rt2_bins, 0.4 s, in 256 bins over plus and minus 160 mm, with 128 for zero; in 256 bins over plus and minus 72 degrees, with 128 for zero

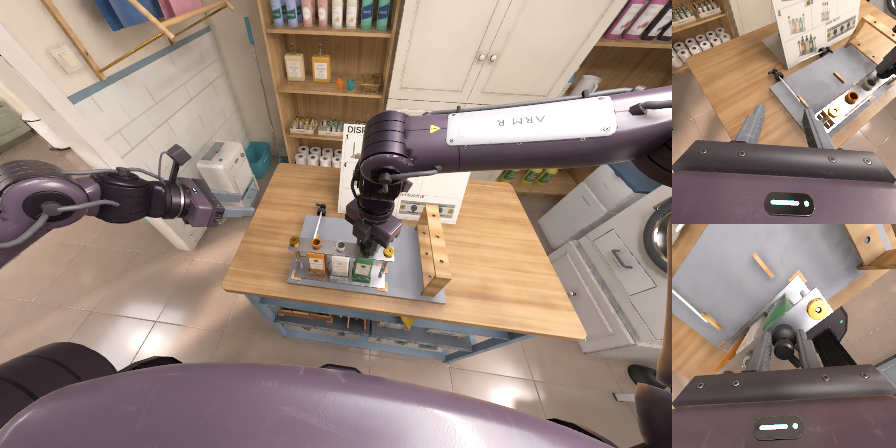R 426 -25 1055, 1 -1 -100, -59 -80 0, 31. L 454 276 1128, 59 -49 -64, -64 -77 0, 50. Base. Camera 130 13 1511, 61 8 -79, 13 -99 0

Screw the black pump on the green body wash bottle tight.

0 128 128 128 128 128 128 153 128 128 128 128 128 128 140 128 128 128
